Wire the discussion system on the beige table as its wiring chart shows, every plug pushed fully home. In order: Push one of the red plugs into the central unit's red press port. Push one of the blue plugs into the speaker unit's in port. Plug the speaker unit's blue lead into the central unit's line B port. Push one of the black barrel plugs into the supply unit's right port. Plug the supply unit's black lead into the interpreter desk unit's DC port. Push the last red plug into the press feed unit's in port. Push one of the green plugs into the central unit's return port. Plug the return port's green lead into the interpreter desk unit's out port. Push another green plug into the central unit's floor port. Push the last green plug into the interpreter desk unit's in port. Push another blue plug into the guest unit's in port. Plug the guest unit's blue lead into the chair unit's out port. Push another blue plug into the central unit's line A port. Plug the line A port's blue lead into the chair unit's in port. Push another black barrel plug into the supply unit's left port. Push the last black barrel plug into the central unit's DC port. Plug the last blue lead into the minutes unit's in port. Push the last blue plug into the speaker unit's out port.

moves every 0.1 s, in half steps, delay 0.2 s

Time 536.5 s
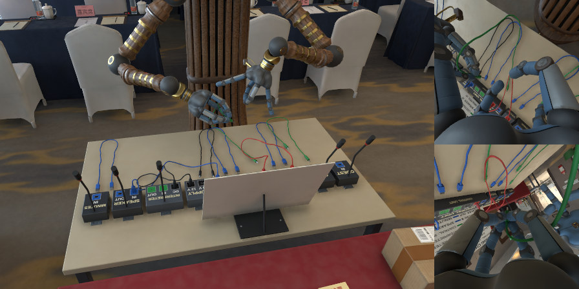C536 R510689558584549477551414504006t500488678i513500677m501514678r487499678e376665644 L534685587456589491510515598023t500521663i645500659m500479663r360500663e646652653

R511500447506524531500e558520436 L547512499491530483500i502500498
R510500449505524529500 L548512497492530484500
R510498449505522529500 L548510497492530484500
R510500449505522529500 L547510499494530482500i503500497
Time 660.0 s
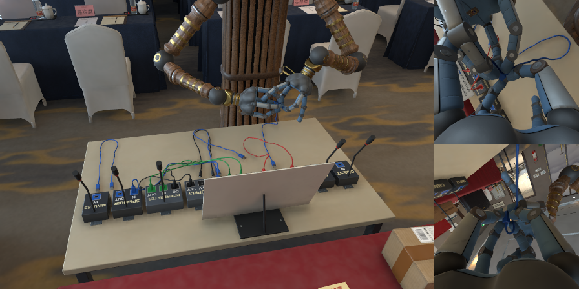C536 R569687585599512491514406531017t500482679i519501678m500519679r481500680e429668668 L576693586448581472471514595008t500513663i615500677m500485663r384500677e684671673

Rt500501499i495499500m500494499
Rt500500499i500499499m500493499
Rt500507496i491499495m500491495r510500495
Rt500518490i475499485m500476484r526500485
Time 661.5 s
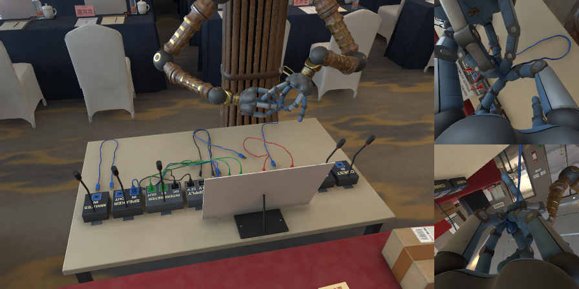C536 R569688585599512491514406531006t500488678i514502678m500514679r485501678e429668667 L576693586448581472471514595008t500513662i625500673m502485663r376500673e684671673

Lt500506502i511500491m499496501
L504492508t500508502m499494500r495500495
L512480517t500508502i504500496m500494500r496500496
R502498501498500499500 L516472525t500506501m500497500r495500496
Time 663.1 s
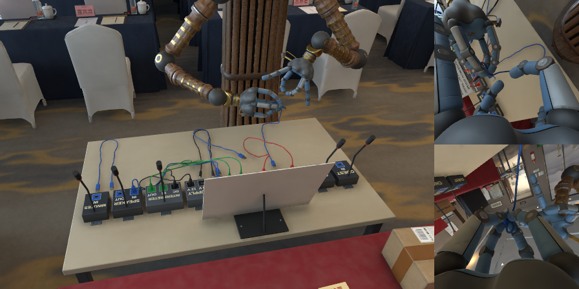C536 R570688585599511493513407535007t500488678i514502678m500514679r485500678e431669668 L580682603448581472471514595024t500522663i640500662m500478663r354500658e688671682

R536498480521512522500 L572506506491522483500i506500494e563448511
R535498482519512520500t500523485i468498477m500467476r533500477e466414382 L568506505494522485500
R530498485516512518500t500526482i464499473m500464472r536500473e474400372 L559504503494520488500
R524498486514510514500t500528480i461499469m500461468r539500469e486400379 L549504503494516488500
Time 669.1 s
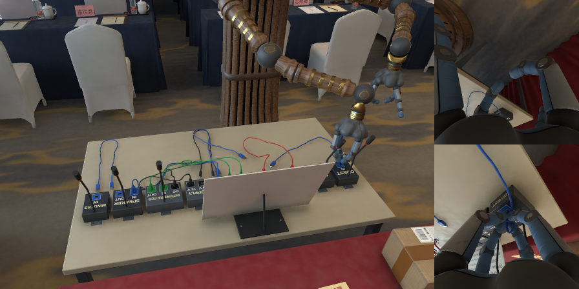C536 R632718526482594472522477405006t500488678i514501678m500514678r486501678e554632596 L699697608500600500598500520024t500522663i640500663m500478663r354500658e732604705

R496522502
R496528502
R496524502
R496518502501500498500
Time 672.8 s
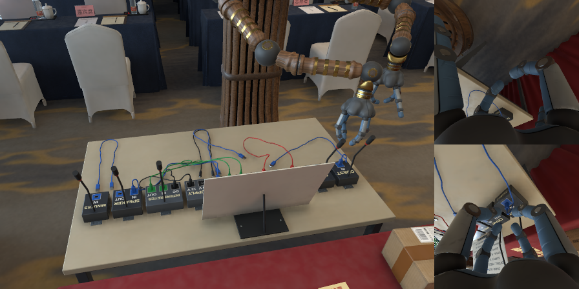C536 R637699536483595473523477405038t500471679i529500679m500528679r471500679e552627592 L700697608500600500598500520024t500522663i640500663m500478663r354500658e732604705

R456476549507466488500e416530484
R460478550507466488500
R462480549506466489500
R457482542505466491500
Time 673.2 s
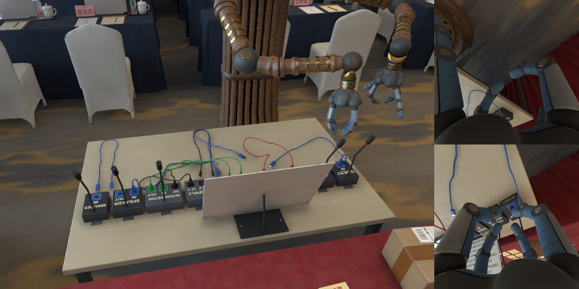C536 R629693546500597474544477413038t500471679i529500679m500528679r471500679e530634587 L699697608500600500598500520024t500522663i640500663m500478663r354500658e732604705

R447484535504466488500
R438488527503466487500e405526507
R430490521500466487500e403522510 L488498499500502500500
R426492516500466487500e400522518 L457500487500510500500
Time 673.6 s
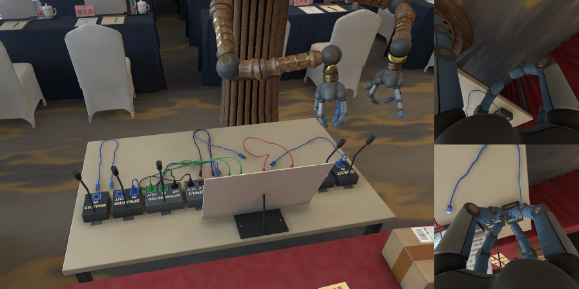C536 R620690555515596478563474427038t500471679i529500679m500528679r471500679e511641587 L700697608500600500598500520024t500522663i640500663m500478663r354500658e732604705

R425494515500466487500e401524526 L424502473501520498500
R424496512498468486500e401524532 L409504467500522497500
R424496512496468486500e402522537 L405506466500522500500e488510422
R423494513496468486500e404520544 L405504468500524500500e485510419
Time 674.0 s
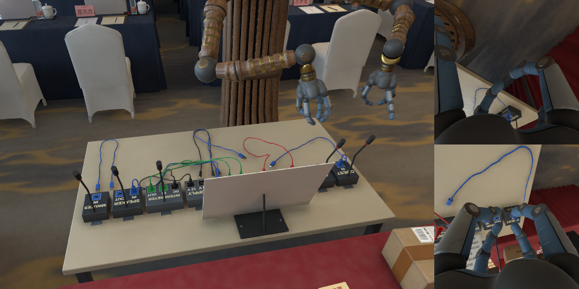C536 R603688558532593482578464449038t500471679i529500679m500528679r471500679e482648594 L686698603500600500600500508024t500522663i640500663m500478663r354500658e731605695

R423494513494468485500e408518549 L408504468500524500500e482512420
R426494513492468484500e409516553 L408504468499522502500e478514419
R426494513492468484500 L408504468499522502500
R424494512491470485500 L408504468500524500500
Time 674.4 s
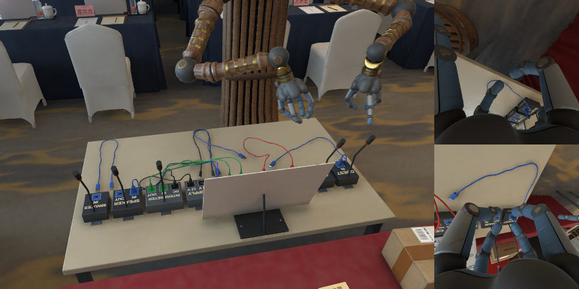C536 R587687561546588486583452471038t500471679i529500679m500528679r471500679e460653605 L665699596500600500599500490024t500522663i640500663m500478663r354500658e727607677

R424496512490470484500 L408504468500524500500
R424496512490470484500 L406504467500522500500
R424494512488470483500 L406506467499522502500e454510416
R426494513486472482500 L408506468497522500500
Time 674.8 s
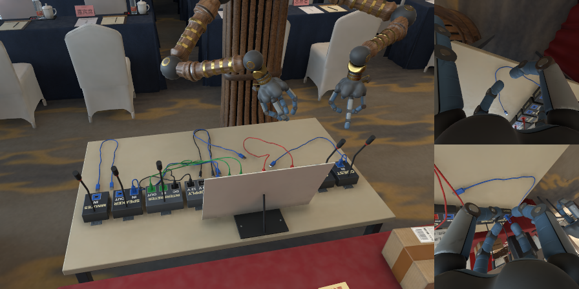C536 R571685564559581491581441495038t500471679i529500679m500528679r471500679e443656621 L645701588500600501596500472024t500522663i640500663m500478663r354500658e719611659

R427496511485472483500 L411504468498522499500
R426496513485472483500 L411504468500524500500
R427496511485474483500 L408506468499524502500
R429496513484474482500e469504562 L408506468499522502500e436506429
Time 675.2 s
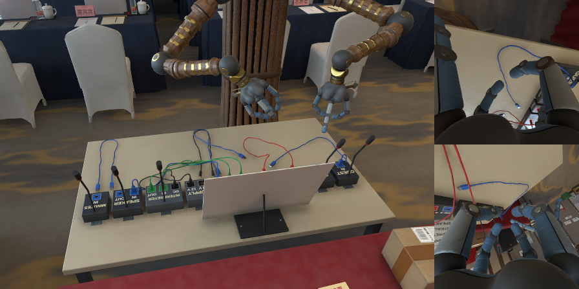C536 R555684567570571496570431519038t500471679i529500679m500528679r471500679e431658638 L625702580501600501589500455024t500522663i640500663m500478663r354500658e707612641

R429496513482474481500e476504560 L412506469499522502500e434502432
R426496513482476481500e484510556 L418510471499522502500
R428496514482478481500e492514552 L427522476497522500500
R429496513481478480500e497514546 L445540482497514500500
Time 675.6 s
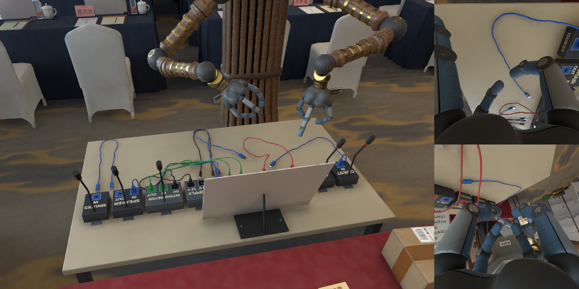C536 R539683569580560501554427541038t500471679i529500679m500528679r471500679e425660654 L605704573500600501580500440024t500522663i640500663m500478663r354500658e692614626

R432496512479478481500 L464558487499506502500
R432496512479478481500 L484576495
R436496513479480481500 L497582500
R463498509489488489500 L503554502
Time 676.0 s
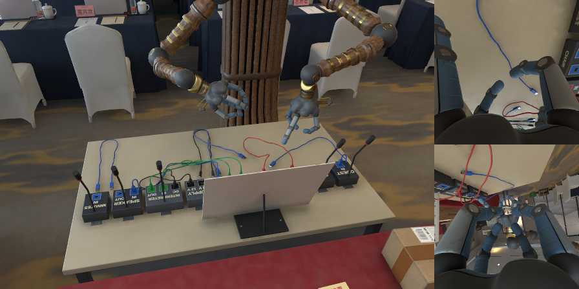C536 R523682572588547506534428560038t500471679i529500679m500528679r471500679e425663665 L595717570500600501576500435024t500522663i640500663m500478663r354500658e682621621

R489498504 L503516502
hold
R503498502500500500500
hold
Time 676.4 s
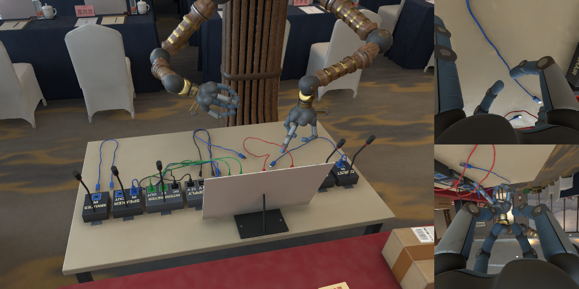C536 R518681573590542508527430566038t500471679i529500679m500528679r471500679e425664667 L596724570500600500576500435024t500522663i640500663m500478663r354500658e681625622

hold
hold
R504500501
L503498502
hold
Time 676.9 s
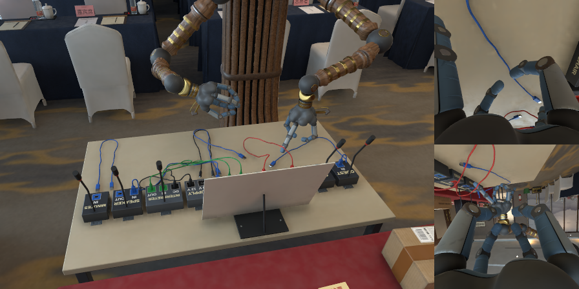C536 R518681573590542508527430566038t500471679i529500679m500528679r471500679e426665667 L596724570500600500576500435024t500522663i640500663m500478663r354500658e682625622

R503498502
hold
hold
L503524502t500499500e491508498
L502548501t500497498i505500496m500505497r502500502e486518499
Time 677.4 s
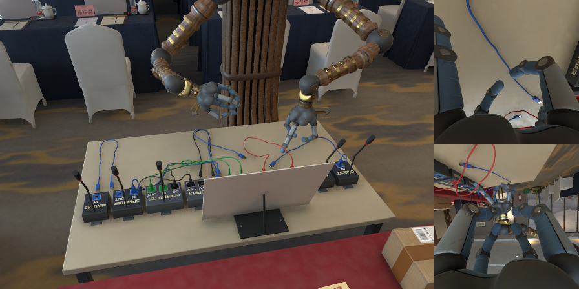C536 R519682573590542508527430566038t500471679i529500679m500528679r471500679e426665667 L596724570500600500576500435024t500522663i640500663m500478663r354500658e682625622

L502550501t500498500i506500495m500502500r499500500
L502540501t500498499i505500496m500504498r501500501
L502534501t500494496i499500501m500509494r504500504
L500526503t500499500i501500499m500501500r500500499
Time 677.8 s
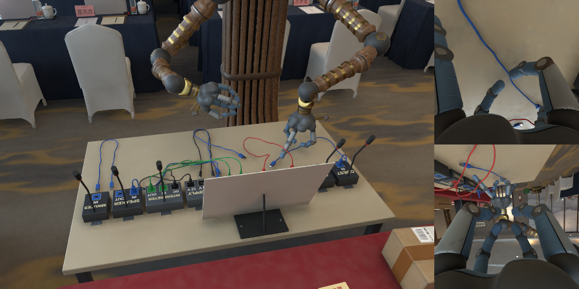C536 R519682573590542508527430566038t500471679i529500679m500528679r471500679e426665667 L596734569500600500576500435019t500520662i644500659m500481662r354500658e679629623

L503514502t500497499i499500501m500504498r501500500
Lt500502502i502500498m500497503r497500497
L502498501t500502502m500496503r497500498
Lt500500502m500499503
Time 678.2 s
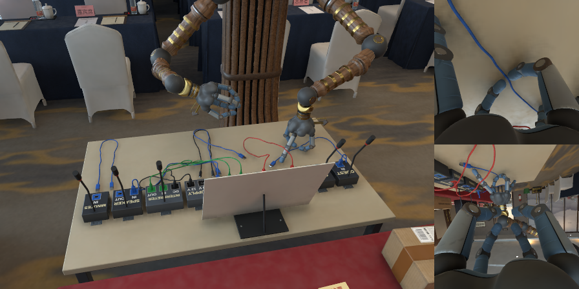C536 R519682573590542508527430566038t500471679i529500679m500528679r471500679e426665667 L596738570500600500576500435011t500516660i643500660m500485660r357500660e678631623

Lt500497502m500502502
Lm500503501
Lt500496501m500504501
Lt500496501m500504501
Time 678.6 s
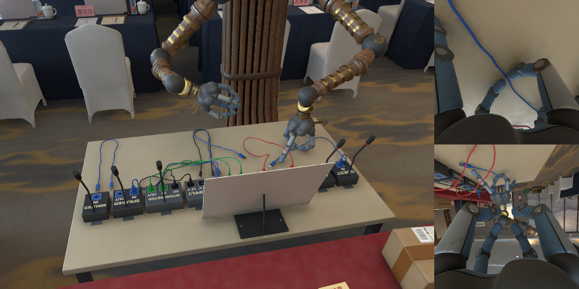C536 R519682573590542508527430566038t500471679i529500679m500528679r471500679e426665667 L596738570500600500576500435011t500515662i643500660m500485662r354500657e678631623

Lt500496501m500504501
Lt500496500m500505500
Lt500495500m500505500
Lm500505501
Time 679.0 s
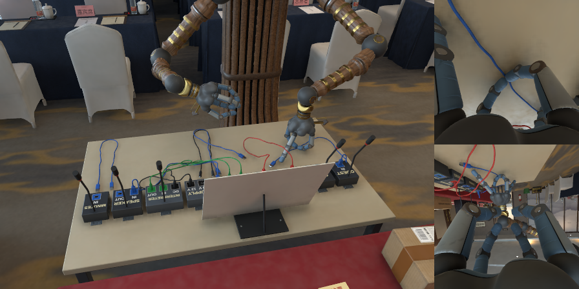C536 R519682573590542508527430566038t500471679i529500679m500528679r471500679e426665667 L596738569500600500576500435000t500510663i643500660m500490663r354500658e678631623

Lt500500499m500501499
Lt500494495i501500499m500509493r502500502
Lt500489491i497500502m500516487r506500505
L502500501t500486489i493500505m500521483r509500508
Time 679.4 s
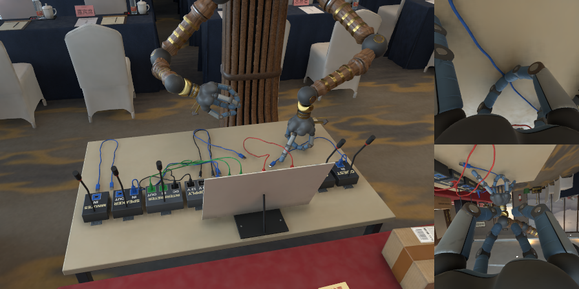C536 R519682573590542508527430566038t500471679i529500679m500528679r471500679e426665667 L596738570500600500576500435000t500509663i643500660m500492663r354500658e678631623

L502484504i493500506r508500507
L502464507i494500505r508500506
L504446508i496500502r508500506
L506436512i497500502
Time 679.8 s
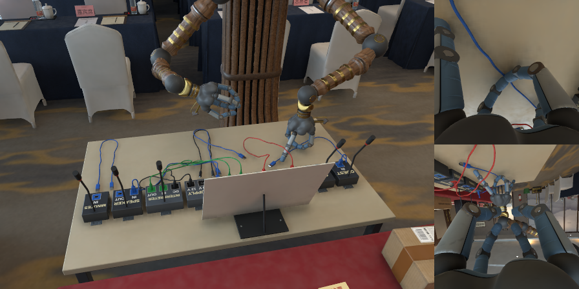C536 R519682573590542508527430566038t500471679i529500679m500528679r471500679e426665667 L596735570500600500576500435000t500508663i634500668m500493663r363500665e679631623

L506432518i499500501r502500501e521462496
L510432523
L513448536500496500500
L517466546500492500500r503500502
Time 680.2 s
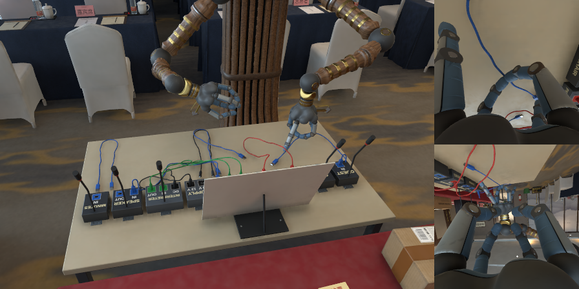C536 R519682573590542508527430566038t500471679i529500679m500528679r471500679e426665667 L597721573500600499576500435000t500508663i628500672m500493663r371500671e684624623

L524488560503488500500r505500503
L528504571503486500500r504500502
L528512578502484501500
L529516579500484500500i499500500r502500501e535514546
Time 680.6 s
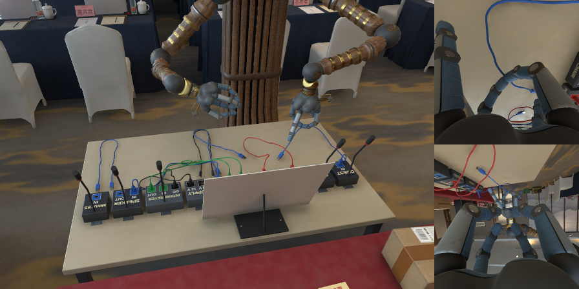C536 R519682573590542508527430566038t500471679i529500679m500528679r471500679e426665667 L602716586500600499581500442000t500508663i630500671m500493663r376500674e694622631

L529518579501484498500r504500502
L528520578503484500500i498500501
L527524572502488501500i495500503
L525530568500490500500i494500503r503500501
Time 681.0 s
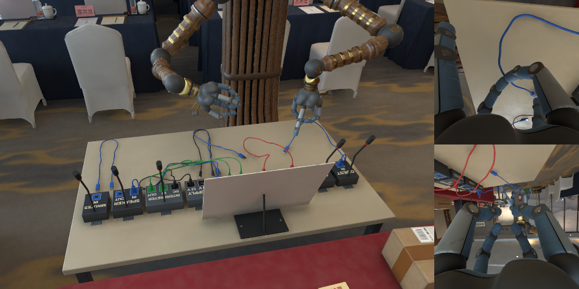C536 R519682573590542508527430566038t500471679i529500679m500528679r471500679e426665667 L609720603500600499588500453000t500508663i628500671m500493663r379500675e702626642

L523536564
L521540557i497500502r503500501
L519542550i496500502r503500501
L517540544m500519483r502500501
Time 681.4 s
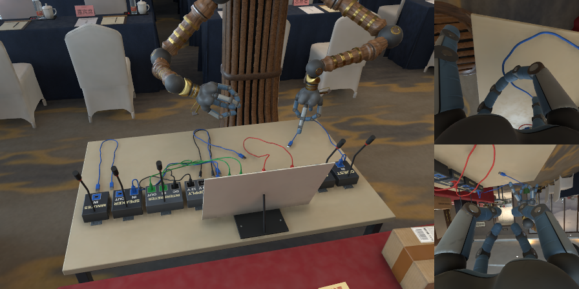C536 R519681573590542508527430566038t500471679i529500679m500528679r471500679e426665667 L614728616500600499590500457000t500508663i622500674m500493663r382500676e708630653

L510524529t500492492i504500497m500513488r493500497
Lt500501496i516500491m500501495r483500491
Lt500507499i517500490m500492499r479500488
Lt500508500i516500489m500491500r484500489
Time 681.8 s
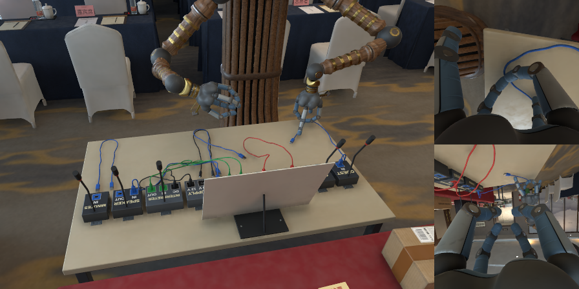C536 R519681573590542508527430566038t500471679i529500679m500528679r471500679e426665667 L616733623500600499590500457000t500509663i626500672m500492663r376500674e709632658

Lt500507502m499491502r487500490
L502500501t500503501m499496501r490500492
Lt500500501i505500496
L498496499t500503500i505500495m500497500
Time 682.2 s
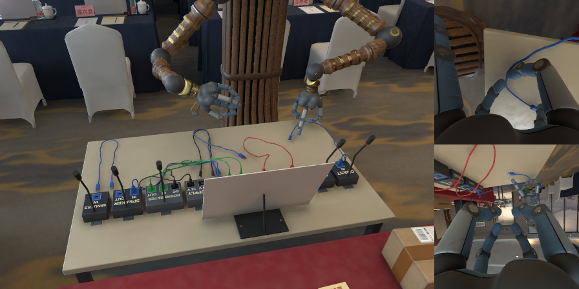C536 R519682573590542508527430566038t500471679i529500679m500528679r471500679e426665666 L616733622500600500590500457014t500517663i640500663m500483662r358500661e709632657

L486472476t500505499m500495500
L472450452500502500500t500504499i505500496
L461448433500504500500t500502500
L454456423500504500500i504500496
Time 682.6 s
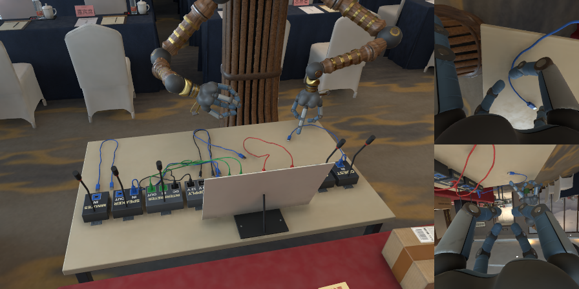C536 R519681573590542508527430566038t500471679i529500679m500528679r471500679e426665667 L613728617500600500590500456022t500521662i642500661m500479662r355500659e707631652

L450460418500504500500i501500499
R500498503 L450462418500506500500
L450460418
L452460419499504502500e447478435
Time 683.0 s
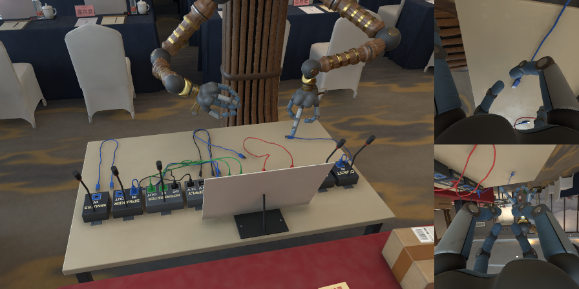C536 R519682573590542508527430566038t500471679i529500679m500528679r471500679e426665666 L602719599500600501588500453024t500522663i646500657m500478663r355500659e696628637

L454462420499504502500
L455468421497504500500
L462486432497504500500
L470504448
